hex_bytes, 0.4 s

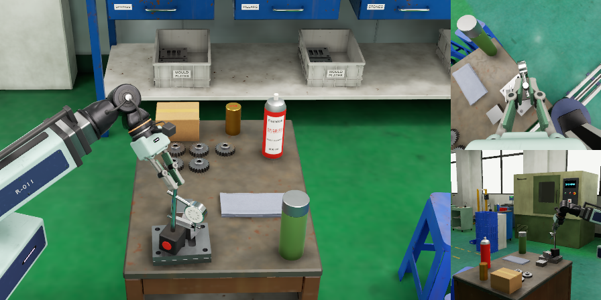R -107 1012 1285, 52 76 -38, -59 0 -81, 12. Base. Camera 1263, 1 58 81, 100 -1 0

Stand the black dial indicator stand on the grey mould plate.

75B8127C68077E28049B5800800800
